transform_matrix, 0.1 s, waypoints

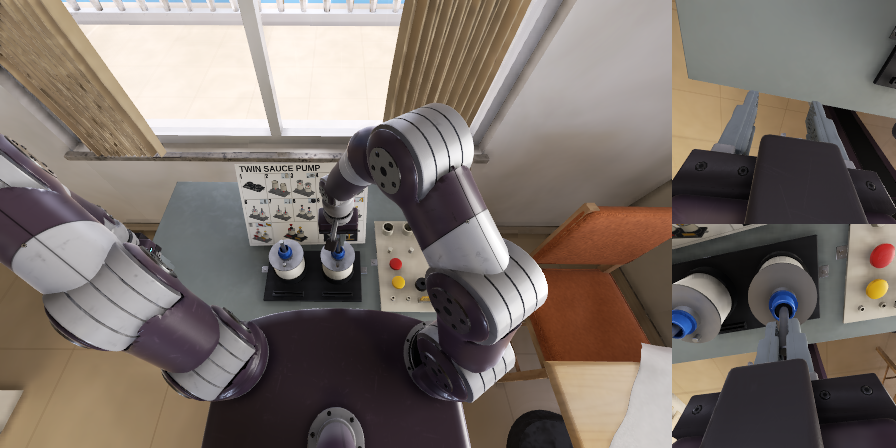R 363 -4 214, -1 -1 -100, 0 -100 1, 11. L 274 467 214, -1 -1 -100, 2 -100 1, 54. Base. Head 0 58. Camera 10 2 865, 53 0 -85, 0 -100 0
right matrix: 1.000 0.004 -0.009 0.363 0.004 -1.000 -0.010 -0.004 -0.009 0.010 -1.000 0.214; gripper: 0.011
left matrix: 1.000 0.024 -0.006 0.274 0.024 -1.000 -0.011 0.467 -0.006 0.011 -1.000 0.214; gripper: 0.054
base: 0.000 0.000 0.000
head: 0.001 1.014

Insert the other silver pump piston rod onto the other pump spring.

right matrix: 1.000 0.001 0.000 0.362 0.001 -1.000 -0.011 -0.005 0.000 0.011 -1.000 0.187; gripper: 0.000
left matrix: 1.000 0.024 -0.004 0.274 0.024 -1.000 -0.013 0.467 -0.004 0.013 -1.000 0.214
base: 0.000 -0.001 0.000
head: -0.002 1.012
